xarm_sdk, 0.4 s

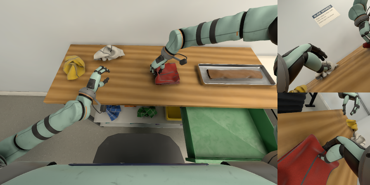R 501 -105 877, 3 -18 -98, -16 97 -18, 1, tips 13 33 103, 18 47 104, 3 46 104. L 438 148 943, 73 -34 -60, -61 7 -79, 23, tips 12 -21 104, 18 -57 106, 4 -57 106. Base. Head 0 55. Camera 125 0 1355, 47 0 -88, 0 -100 0
right.set_servo_cartesian([500.8, -104.9, 877.4, -169.6, 0.3, -170.6])
right.set_gripper_position(10)
right.move_thumb(13.4, 33.0, 102.7)
right.move_index(17.9, 46.7, 104.2)
right.move_middle(3.1, 46.4, 104.2)
left.set_servo_cartesian([437.7, 148.5, 943.0, -127.1, -9.2, -108.4])
left.set_gripper_position(247)
left.move_thumb(12.4, -21.3, 104.4)
left.move_index(18.1, -57.2, 105.7)
left.move_middle(3.8, -57.5, 105.6)
base.move(0.0, 0.0, 0.0)
head.move(-0.1, 54.9)

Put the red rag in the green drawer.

right.set_servo_cartesian([500.7, -106.0, 897.4, -169.7, 0.3, -170.6])
right.set_gripper_position(0)
right.move_thumb(14.3, 44.4, 98.7)
right.move_index(17.1, 39.1, 101.3)
right.move_middle(4.1, 42.4, 102.4)
left.set_servo_cartesian([437.7, 148.7, 943.0, -127.1, -9.3, -108.4])
left.set_gripper_position(244)
left.move_thumb(12.5, -21.2, 104.4)
left.move_middle(3.8, -57.5, 105.5)
